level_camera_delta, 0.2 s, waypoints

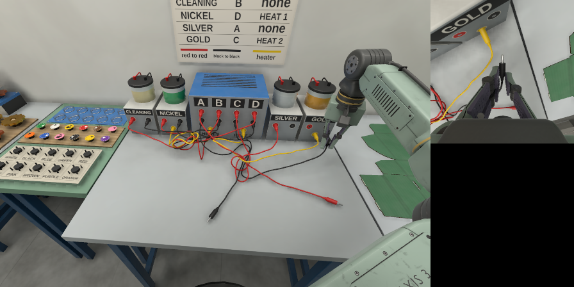R 361 418 477, 2 100 1, 88 -1 -48, 11. Base. Camera 1301, 0 66 75, 100 0 0

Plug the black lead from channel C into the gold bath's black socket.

R514489506500461500489 B500500500
